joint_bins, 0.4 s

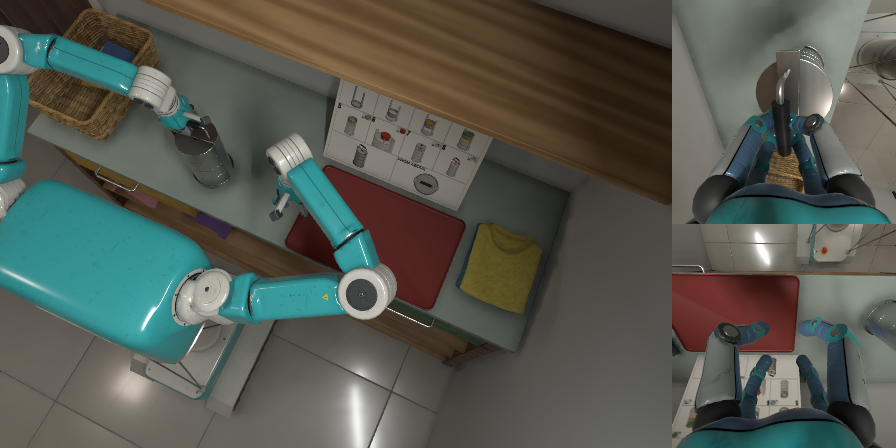R joints 95 92 -61 126 119 -100 15, 329 -318 269, 1 0 -100, 71 70 1, 47, tips 0 -30 123, 30 0 123, 0 30 124, -30 0 123. L joints 125 37 -89 101 -68 78 -47, 407 19 251, 20 0 -98, -67 -72 -14, 0, tips 0 5 123, 6 0 124, 0 -5 122, -5 0 122. Torso joints 379. Base. Camera -44 -583 1330, 31 14 -94, 40 -92 0

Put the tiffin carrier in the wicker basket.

128 128 128 128 128 128 128 95 128 128 128 128 128 128 128 128 128 128 128 128 130 128 131 124 131 132 125 0 128 127 125 127 128 124 128 129 125 129 128 125 128 128 128 128
